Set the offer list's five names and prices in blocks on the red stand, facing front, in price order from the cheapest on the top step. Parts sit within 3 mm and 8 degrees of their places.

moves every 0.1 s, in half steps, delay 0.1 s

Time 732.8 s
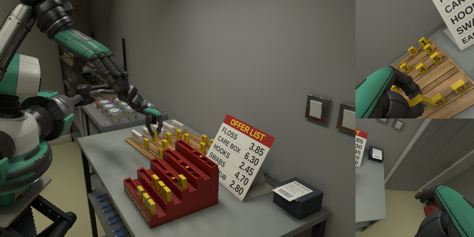C520 R454539407499600500599500487096t515488623i521606624m504606625r487607622l472604602e393556372 L472625560502600499417501445009t515466625i524442625m507442626r491459557l479460552e390589603

L525452402e580436463
L524456400500504500500t502484495r500499499l500499499e577430453
L525462398
L526470395498504501500
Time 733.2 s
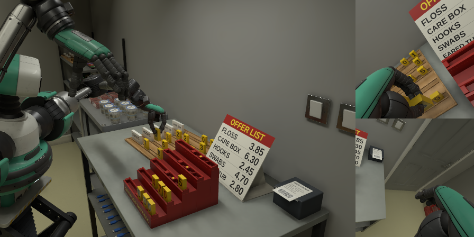C520 R454539407499600500599500487096t515488623i521606624m504606625r487607622l472604602e393556372 L477615540501600500415501447009t515466625i524442626m507442626r490458556l478459551e406576594

L528482394498504501500
L528492394e565460427
L529502393499504498500e562466420
L530510395e558476417
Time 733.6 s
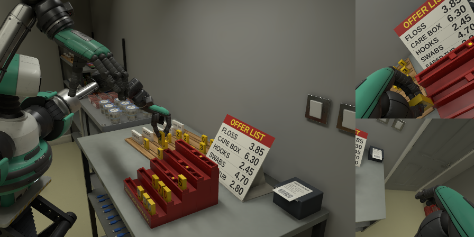C520 R454540407499600500599500487096t515488623i521606624m504606625r487607622l472604602e393556372 L482612518501600500414500449009t515466625i524442626m507442626r490458556l478458551e421567578

L530516395500504500500e555486415
L531520397500504500500e552496409
L532524399e547504407
L534524402497502499500e539506409
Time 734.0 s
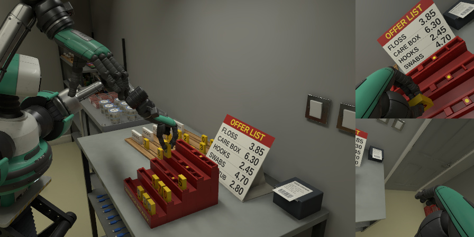C520 R454540407499600500599500487096t515488623i521606624m504606625r487607622l472604602e393556372 L489616496500600500413500451009t515466625i524442626m507442626r490458556l478458551e432566558

L530520413e530508418
L523516432499502498500e518504434
L515516456e513510456
L510516475e508510474
